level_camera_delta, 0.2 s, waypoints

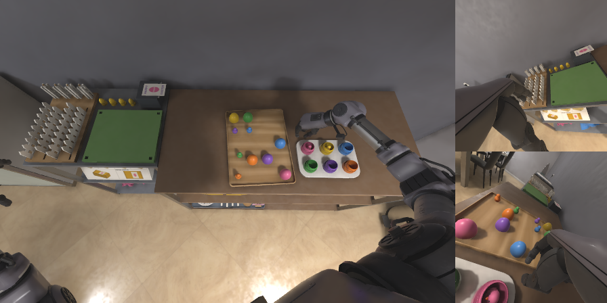R 337 764 398, 0 100 0, -97 0 25, 9, tips 15 30 125, 22 63 126, 5 43 74, -11 40 66, -27 37 59. L -583 485 114, 0 100 0, 49 0 -87, 96, tips 15 12 123, 26 -105 124, 5 -106 125, -16 -106 122, -40 -102 103. Camera 850, 0 92 38, 100 0 0

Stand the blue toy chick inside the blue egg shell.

R447500515501503500500t501500500i500501500m500500500r500500500l500500500 L500500500500500500500
